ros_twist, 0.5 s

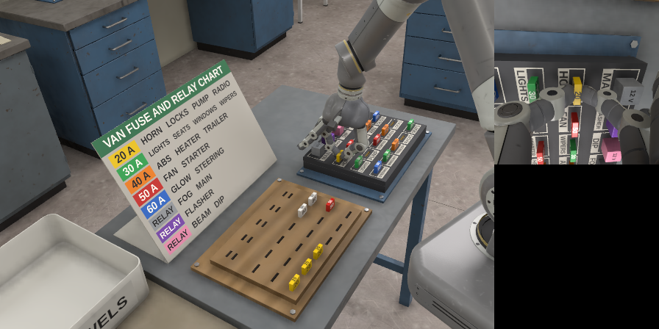R 566 -83 46, 10 4 -99, 94 33 11, 1, tips 0 -13 174, 30 102 174, 0 12 177, -30 95 176. Camera -207 689 799, 69 -43 -58, -58 -81 -9

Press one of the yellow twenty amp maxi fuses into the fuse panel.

twist: {linear: {x: 0.000, y: 0.001, z: -0.009}, angular: {x: 0.00, y: 0.00, z: 0.00}}
gripper: {position: 0.000}
thumb: {thumb_x: 0.000, thumb_y: 0.000, thumb_z: 0.000}
index: {index_x: 0.000, index_y: 0.000, index_z: 0.000}
middle: {middle_x: 0.000, middle_y: 0.000, middle_z: 0.000}
ring: {ring_x: 0.000, ring_y: 0.000, ring_z: 0.000}
